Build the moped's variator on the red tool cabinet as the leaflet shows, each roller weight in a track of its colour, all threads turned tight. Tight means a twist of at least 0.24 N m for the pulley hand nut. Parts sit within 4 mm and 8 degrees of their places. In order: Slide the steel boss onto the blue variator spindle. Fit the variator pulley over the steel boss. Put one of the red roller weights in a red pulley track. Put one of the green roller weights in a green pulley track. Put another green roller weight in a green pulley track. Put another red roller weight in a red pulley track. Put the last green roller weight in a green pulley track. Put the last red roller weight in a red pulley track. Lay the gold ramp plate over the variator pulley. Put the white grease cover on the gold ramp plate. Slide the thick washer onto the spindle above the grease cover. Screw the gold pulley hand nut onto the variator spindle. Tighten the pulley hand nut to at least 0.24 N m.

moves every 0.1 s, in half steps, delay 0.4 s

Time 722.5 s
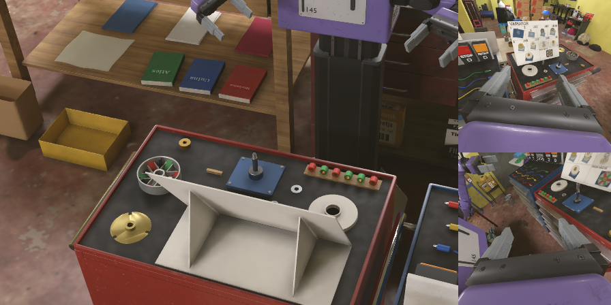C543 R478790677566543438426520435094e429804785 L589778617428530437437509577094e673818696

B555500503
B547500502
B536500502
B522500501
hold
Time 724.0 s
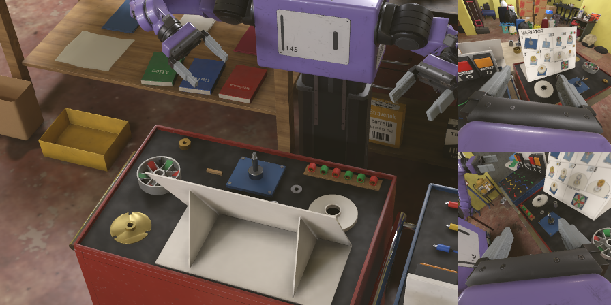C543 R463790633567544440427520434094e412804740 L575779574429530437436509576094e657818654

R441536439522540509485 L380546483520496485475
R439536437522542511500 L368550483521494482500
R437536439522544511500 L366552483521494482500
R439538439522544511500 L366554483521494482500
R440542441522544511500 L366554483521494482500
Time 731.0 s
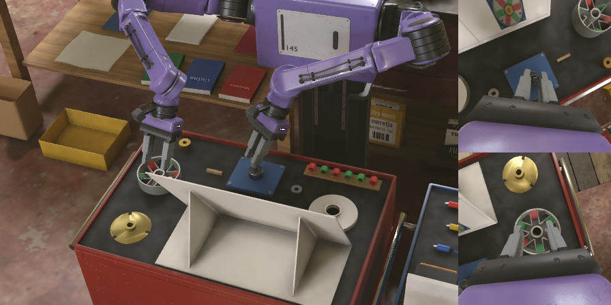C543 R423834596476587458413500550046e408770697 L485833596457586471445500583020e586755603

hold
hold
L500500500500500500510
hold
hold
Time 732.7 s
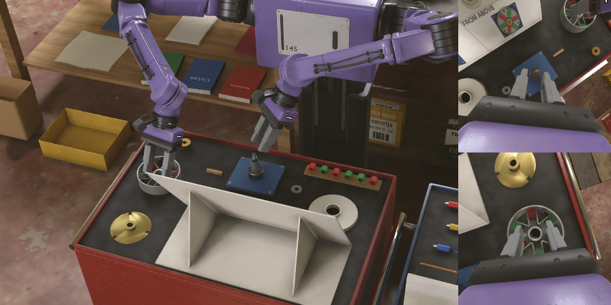C543 R423842596476587458414500551046e407772695 L492821595454586480461501592030e597753604

L639520481501546496500
L639528481501546496500
L635540482501546496500
L631552483501544496500
L621560484501542494500
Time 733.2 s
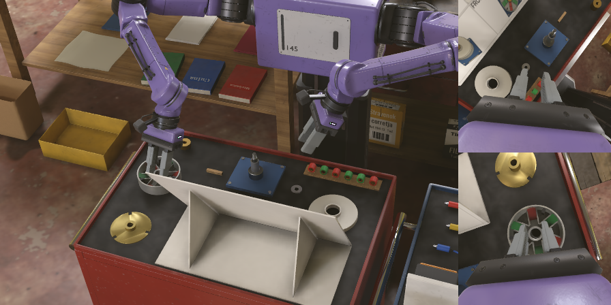C543 R423842596476587458414500550030e407772695 L520820591451587495492501600030e626763609

L609564486501540496500
L586554490501532496500
L562542492501524496500
L536524496
hold
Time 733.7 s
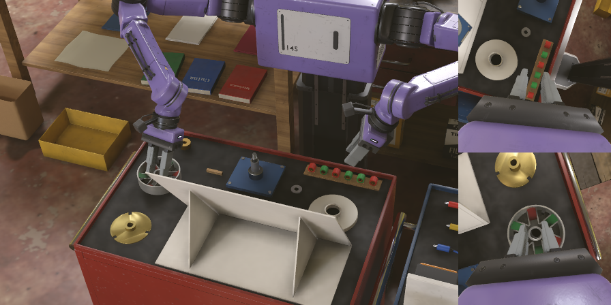C543 R423842596476587458414500550030e407772695 L547829587454588510524501597030e645776620

hold
L502502500
hold
hold
R508472501500496500500
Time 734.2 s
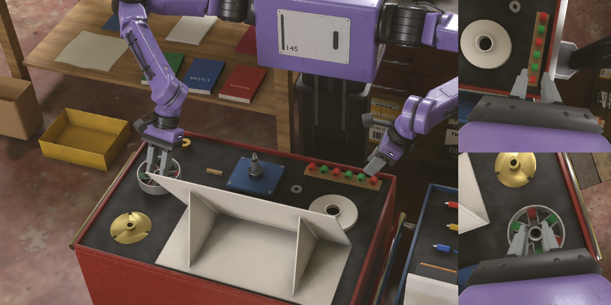C543 R423842596476587458414500551030e407772695 L557836586457589517536500593030e650780624

R516442499500492500500
R532406497500482500500
R546388499500474500500
R571386499500468500500
R591400497500466500500
R613426496500464500500
R629452495498464500500
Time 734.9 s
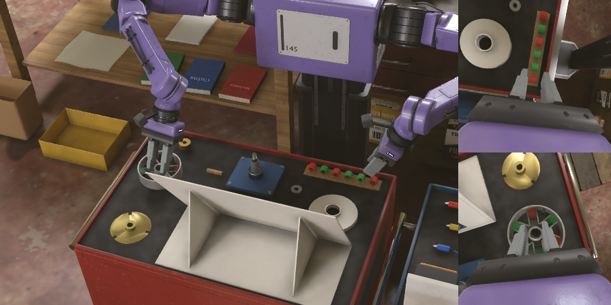C543 R425835596477588457412500547030e408770696 L557836586458589517536499593030e650780624

R639476496498464500500 L500500500
R643488497500464500500
R643496497500462500500e527484441
R642500499500464498500
R635506498500466498500
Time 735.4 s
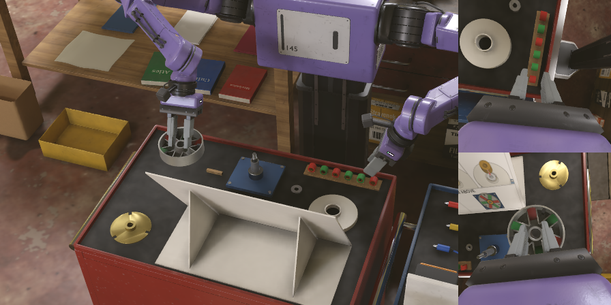C543 R444817595488587453403500525030e411762695 L557836586458589517536500593030e650780624

R623510498500468498500
R597514500500474500500
R569514501500482500500
R539510502500490498500
hold
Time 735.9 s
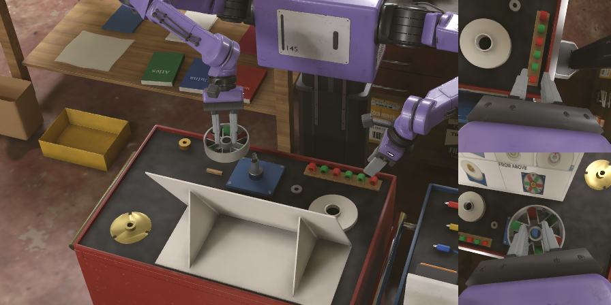C543 R472816595500587451400500500030e416758683 L557836586458589517536500593030e650780624

hold
hold
hold
hold
R502510500
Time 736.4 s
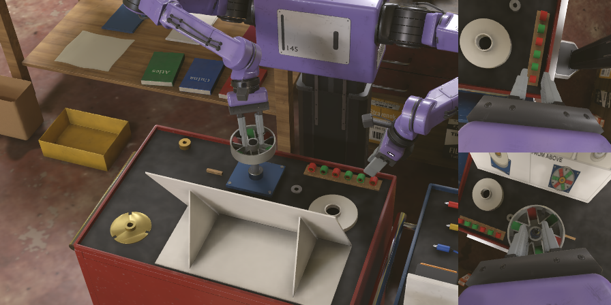C543 R486819594506588452401500487030e421757676 L557836586458589517536500593030e650780624

R502520500500500502500
R502532500
R500534500
R500532500
R500526502
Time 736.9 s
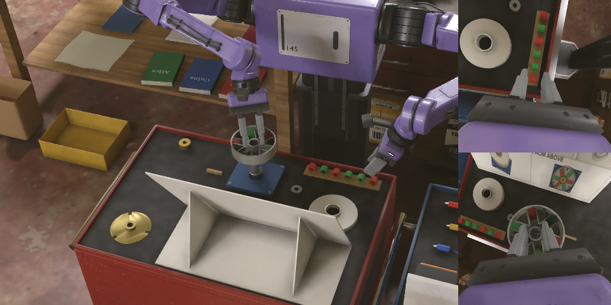C543 R487820594507587452401501487030e421758676 L557836586458589517536500593030e650780624

R500524502
R500522502
R500524502
R500524500
R500524500
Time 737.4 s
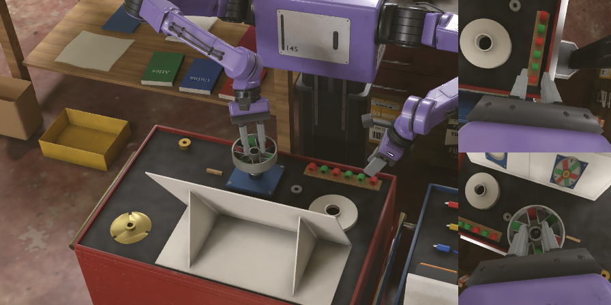C543 R487826594506588452401500487030e421760674 L557836586458589517536500593030e650780624

R500524502
R500522502
R500518502
R500512502
hold
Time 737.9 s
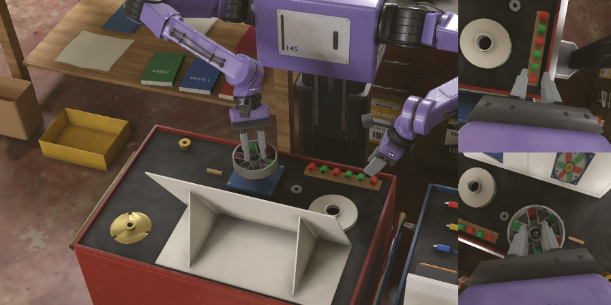C543 R487832594506588452401500487030e421761672 L557836586458589517536500593030e650780624

hold
hold
R500500500500500500510
R500500500500500500508
hold
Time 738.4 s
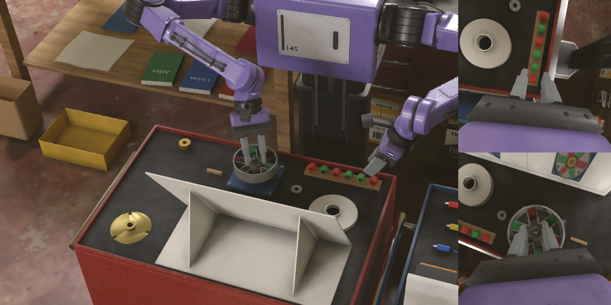C543 R487835594506588452401500487030e421763671 L557836586458589517536500593030e650780624

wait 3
R498484500 L500512500
R498454500500502500500 L500534500
R484426499498508500500 L500550500
R457412499498514500500 L500548502
R422424494496518501504 L500532502
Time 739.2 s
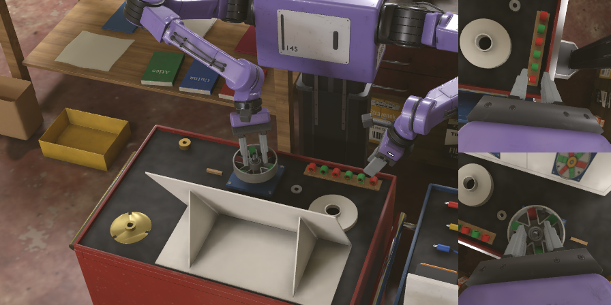C543 R487835594506588452401500487038e421763671 L557836586458589517536500593030e650780624

R389452490496522501500 L500516502498500500500
R368480483496522501503
R356496475496524501500
R357502467496524501500 L500500500500500500479
R359504458496524501500
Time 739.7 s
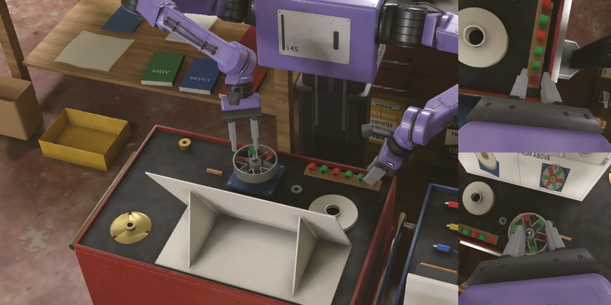C543 R479821594502587450400499495042e419759677 L557844586458589517537499593030e649782623

R362506449496524503500
R365512443496522503500 L500500500
R372520434496522503500
R379532427496524501500
R386546421496524501500
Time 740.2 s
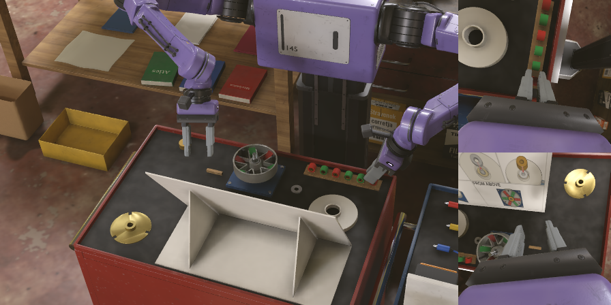C543 R450820587494585448401500511045e412763688 L557844586458589516536500593015e650782623

R393558418496524501500
R406564418494522503500
R416568420494520503500
R434562432494518503500
R453548449496514501500
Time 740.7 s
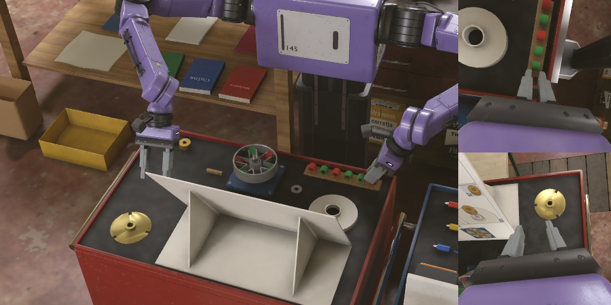C543 R424826573485584448404500527045e412767683 L557844586458589516537500593015e649782623

R472530466
R487514482498504500500
hold
hold
hold
